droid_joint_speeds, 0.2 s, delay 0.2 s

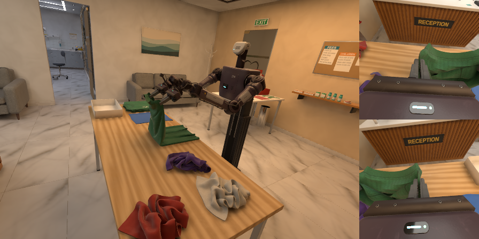R joints 53 6 -30 69 -5 -61 35, 802 -89 1108, 85 0 -53, 0 -100 0, 5. L joints 53 6 -32 69 -5 -61 36, 802 86 1108, 85 0 -53, 0 -100 0, 4. Torso joints 765. Base. Camera 1259 1059 1423, -50 -79 -36, -86 49 11

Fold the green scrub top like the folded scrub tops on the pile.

[0.00, 0.00, 0.00, 0.01, 0.00, -0.01, 0.00, 1.00, 0.00, 0.00, 0.00, 0.01, 0.00, -0.01, 0.00, 0.99, 0.000, 0.000, 0.000, 0.00]
